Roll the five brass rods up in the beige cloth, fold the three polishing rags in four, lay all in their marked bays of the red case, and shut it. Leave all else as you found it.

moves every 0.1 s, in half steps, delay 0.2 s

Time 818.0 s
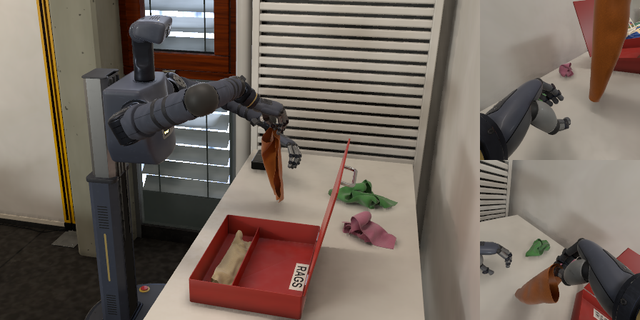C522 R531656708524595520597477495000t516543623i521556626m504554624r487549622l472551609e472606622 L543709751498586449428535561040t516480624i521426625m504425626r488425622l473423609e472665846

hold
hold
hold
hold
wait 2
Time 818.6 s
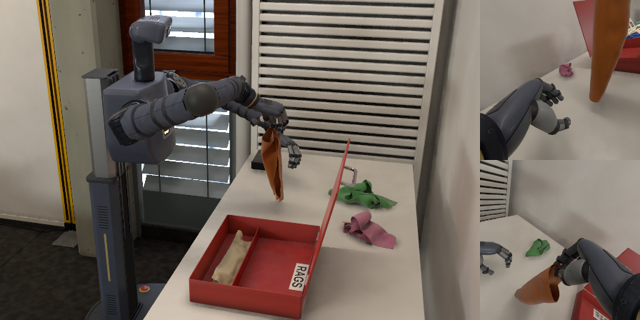C522 R531656708524595520597477495000t516543623i521556626m504554624r487549622l472551609e472606622 L543709751498586449428535561040t516480624i521426625m504425626r488425622l473423609e472665846

hold
hold
hold
hold
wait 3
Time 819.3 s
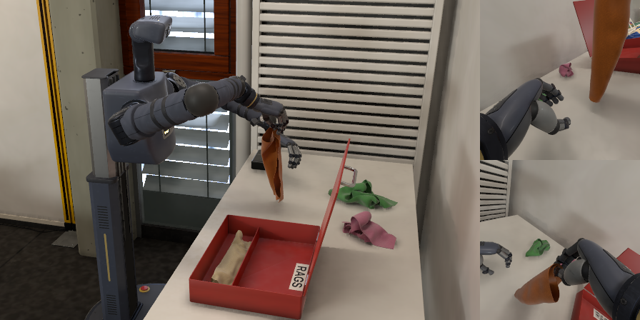C522 R531656708524595520597477495000t516543623i521556626m504554624r487549622l472551609e472606622 L543709751498586449428535561040t516480624i521426625m504425626r488425622l473423609e472665846

hold
hold
hold
hold
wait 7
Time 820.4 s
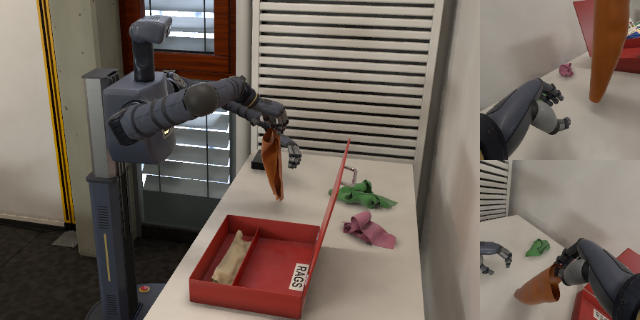C522 R531656708524595520597477495000t516543623i521556626m504554624r487549622l472551609e472606622 L543709751498586449428535561040t516481624i521426625m504425626r488425622l473423609e472665846

hold
hold
hold
hold
hold
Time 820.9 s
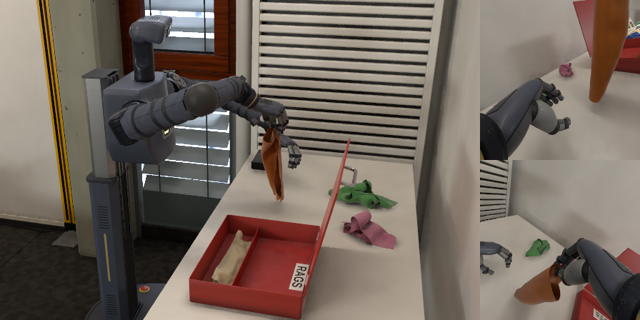C522 R531656708524595520597477495000t516543623i521556626m504554624r487549622l472551609e472606622 L543709751498586449428535561040t516481624i521426625m504425626r488425622l473423609e472665846

hold
hold
hold
hold
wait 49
